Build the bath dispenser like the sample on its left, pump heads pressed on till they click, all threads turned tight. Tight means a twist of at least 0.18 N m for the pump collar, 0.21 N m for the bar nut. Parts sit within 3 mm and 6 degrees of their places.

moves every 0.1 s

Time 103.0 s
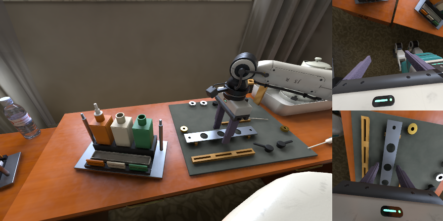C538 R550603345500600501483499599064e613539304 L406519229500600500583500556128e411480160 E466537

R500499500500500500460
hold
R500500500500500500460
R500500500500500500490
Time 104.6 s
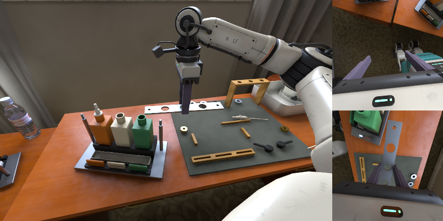C538 R510576354502600499493501600041e579532329 L406519229500600500583500556128e411480159 E466537

R446469499500507499500e449465510
R448467493501507499500e451461503
R449467486501507500500e454461497
R451467481501507500500e455464492
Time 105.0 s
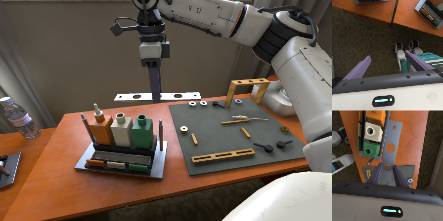C538 R488563350504600499504501600041e557516331 L406519229500600500583500556128e411480159 E466537

R453468478501506499500e455465487
R454474473500505499500e456472485
R455482469500503500500e458483487
R464495471e469493491
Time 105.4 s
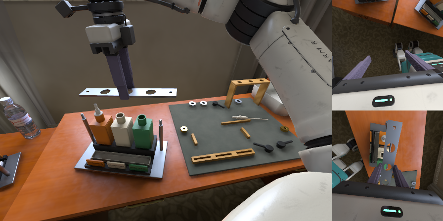C538 R468553338506600499511500599041e538504325 L406519229500600500583500556128e411480160 E466537

R474505477
R486516487500500500500
R495524495
R500526499
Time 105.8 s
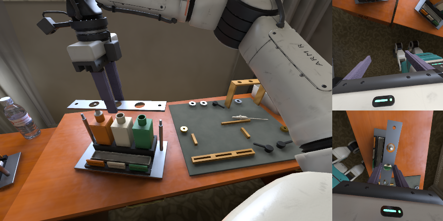C538 R463561333506600500511500599041e532506325 L406519229500600500583500556128e411480159 E466537

R501520500
R501511500
hold
R500499500
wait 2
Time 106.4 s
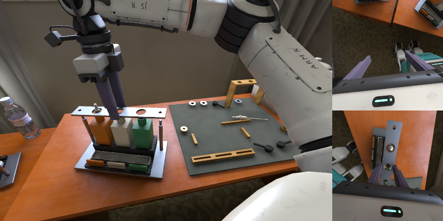C538 R463566333506600499511500599041e533508326 L406519229500600500583500556128e411480159 E466537

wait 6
R499499500499500499500
R499501500
R500503500
R501504500
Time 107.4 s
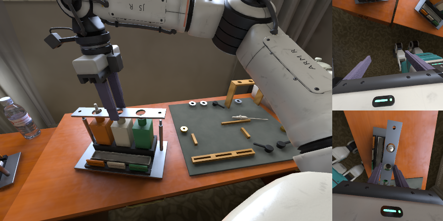C538 R462567333507600498511501599041e532509326 L406519229500600500583500556128e411480159 E466537

R501504500
R500504500
R500504500
R501506500
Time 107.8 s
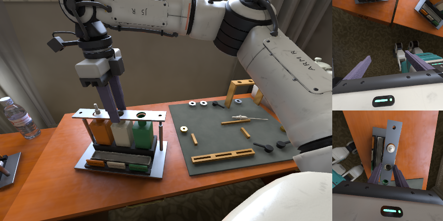C538 R462569333506600499511501599041e533510327 L406519229500600500583500556128e411480160 E466537

R501507500500500499500
R501506500
R501505499500500499500
R501506499500500500500
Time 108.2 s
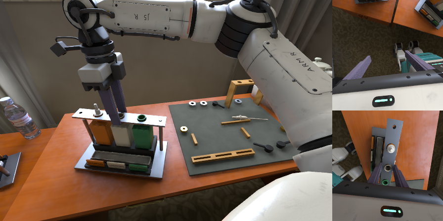C538 R462571333504600499511500599042e534511328 L406519229500600500583500556128e411480160 E466537

R501506499500500500500
R501506500500500501500
R500507500500500501500
R500499500500500500500
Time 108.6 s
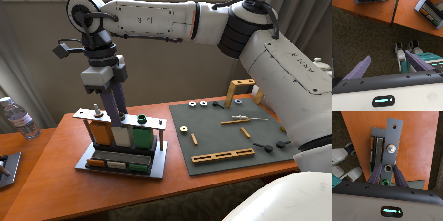C538 R462573333503600500511500599041e535512329 L406519229500600500583500556128e411480160 E466537

hold
hold
hold
hold
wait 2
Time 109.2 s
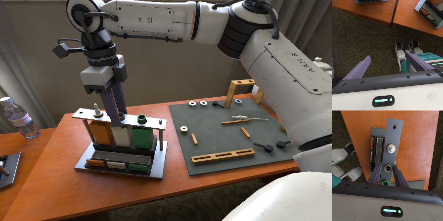C538 R463573333503600500511500599041e535511328 L406519229500600500583500556128e411480160 E466537

R500500500499500500500
R500502501499500499500
R500504501
R500506501500500501500
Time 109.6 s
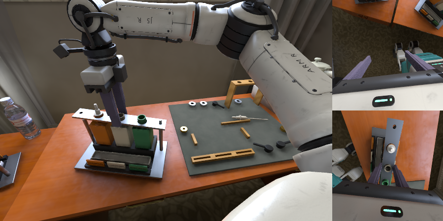C538 R462573333503600499511501599041e535512329 L406519229500600500583500556128e411480160 E466537

R500509501500500502500
R500511501
R500499501500500500500
hold
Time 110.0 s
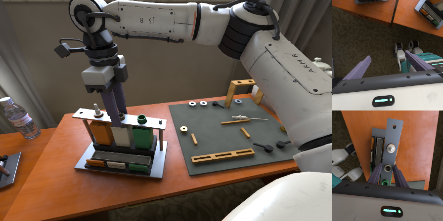C538 R463572333502600499511501599041e536512329 L406519229500600500583500556128e411480159 E466537

hold
R500498499500500500500
R500498500
hold
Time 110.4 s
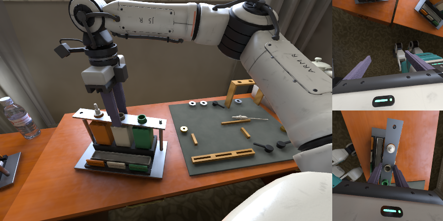C538 R463573333502600499511501599041e536512329 L406519229500600500583500556128e411480159 E466537

R500496500
R500490500
R500484500500500499500
R500484500500500497500
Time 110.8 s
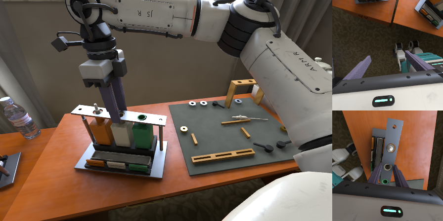C538 R463569333503600499511501599041e535511328 L406519229500600500583500556128e411480160 E466537

R499487500500500496500
hold
R500497500
hold
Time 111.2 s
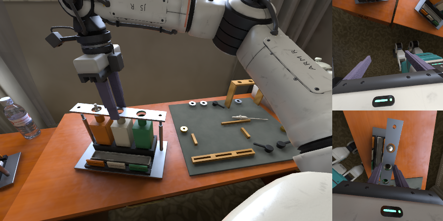C538 R463566333506600499511501599041e532509327 L406519229500600500583500556128e411480159 E466537

hold
hold
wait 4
R500499500500500499500
R500499499499500495500
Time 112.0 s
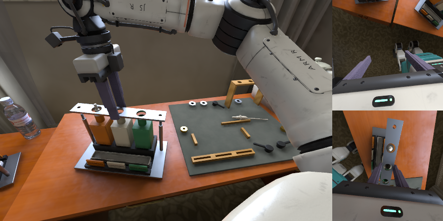C538 R462566333507600499511501599041e532509327 L406519229500600500583500556128e411480159 E466537

R500499499499500492500
R500500499
R501501500500500498500
R501502500
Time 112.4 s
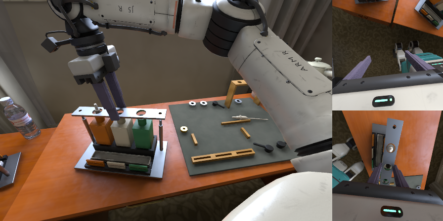C538 R463567333514599498511501599041e527509325 L406519229500600500583500556128e411480159 E466537

R500503500499500499500
R500504499
R500504500500500499500
R500504500
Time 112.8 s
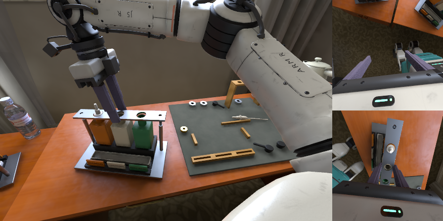C538 R463569333516599497511501599041e526510325 L406519229500600500583500556128e411480159 E466537

R500504500
R500504500
R500503500
R500503500500500501500
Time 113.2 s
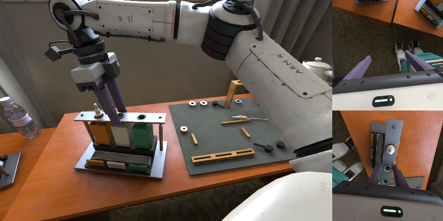C538 R463572333516599497511501599041e526511326 L406519229500600500583500556128e411480159 E466537

R501504500
R501504500500500501500
R500504499500500502500
R500504499500500503500
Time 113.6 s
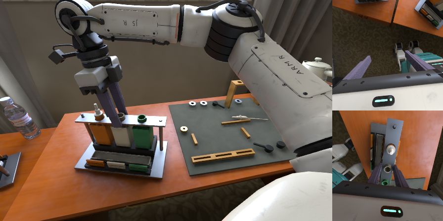C538 R463574333513599497511501599041e528512327 L406519229500600500583500556128e411480160 E466537

R500503500500500503500
R500503500500500502500
R500505500
R500505500500500500500
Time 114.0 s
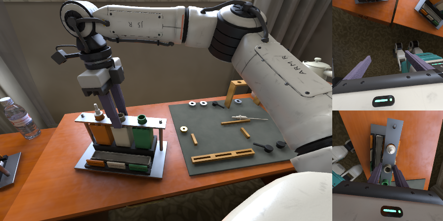C538 R463574333510600498511501599041e531513328 L406519229500600500583500556128e411480160 E466537

R500499500
R500499500499500499500
hold
hold
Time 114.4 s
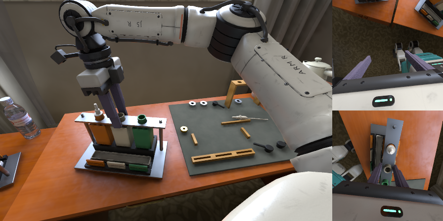C538 R463574333510599498511501599041e530513328 L406519229500600500583500556128e411480160 E466537

hold
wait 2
R500500500499500499500
R500501500
R500503500
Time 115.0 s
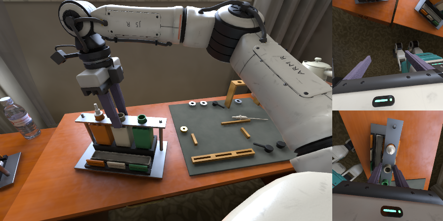C538 R463574333511599498511501599041e530513328 L406519229500600500583500556128e411480160 E466537

R500505500500500501500
hold
hold
R500502500
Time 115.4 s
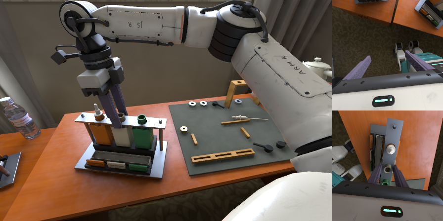C538 R463575333510599498512500599041e530513328 L406519229500600500583500556128e411480160 E466537

R500501500499500499510
hold
R500501499500500500500
hold
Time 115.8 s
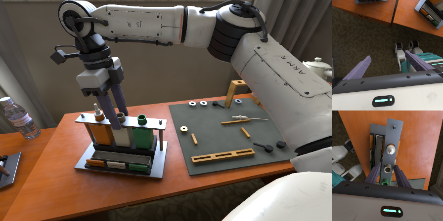C538 R463574333510599499512500599052e530513328 L406519229500600500583500556128e411480160 E466537

R500499500
R500492500
R501483500
R503477501
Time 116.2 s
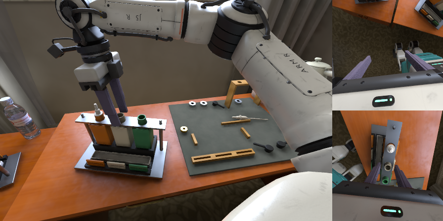C538 R463571333510599498512501599051e530511327 L406519229500600500583500556128e411480160 E466537

R508476503500498500500
R520478508499491501500
R533482513498483501500
R543491517498472502500e543494504
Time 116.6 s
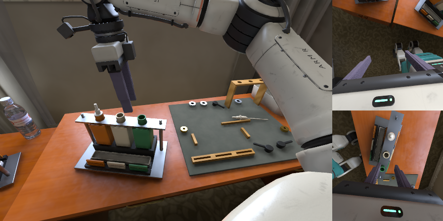C538 R473561337509600498493502600051e538509328 L406519229500600500583500556128e411480160 E466537

R547502518497463503500e550501505
R548511518497459503500e551512506
R546519518497458503500e548520505
R543525517498457502500e545523502
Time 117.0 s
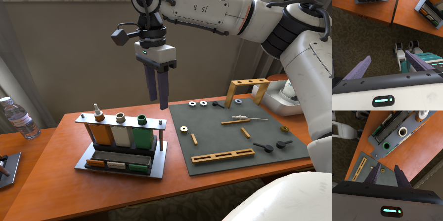C538 R494567345505600499436504577051e560513330 L406519229500600500583500556128e411480159 E466537

R542529516499457502500e543525499
R540533515499457502500e541525496
R536536514499459502500e538524493
R531539511499467502500e532522492
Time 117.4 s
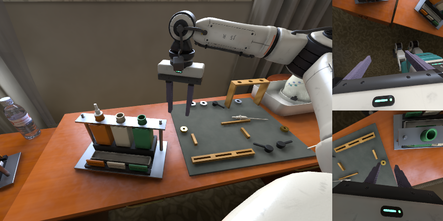C538 R511582352501600500403501526051e578523328 L406519229500600500583500556128e411480159 E466537

R524540508500477501500
R513533505500488500500
R505524502500496500500
R501512500500499500500
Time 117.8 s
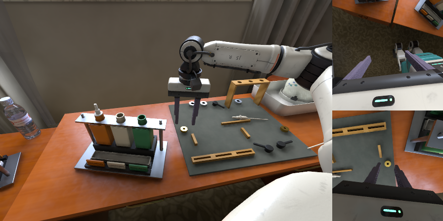C538 R516594353500600499400500510051e585530326 L406519229500600500583500556128e411480159 E466537

R500504500
hold
hold
hold
R499508500501500500500
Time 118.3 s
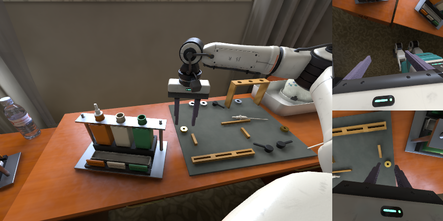C538 R516595353500600499400500509051e585530326 L406519229500600500583500556128e411480160 E466537

R499516500
R500519500
R500517501
R500514500
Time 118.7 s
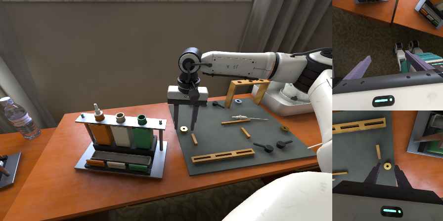C538 R515602353500600500400500509051e585533327 L406519229500600500583500556128e411480160 E466537

R500511500
R500506500
R500502500500500500460
R500500500500500500460
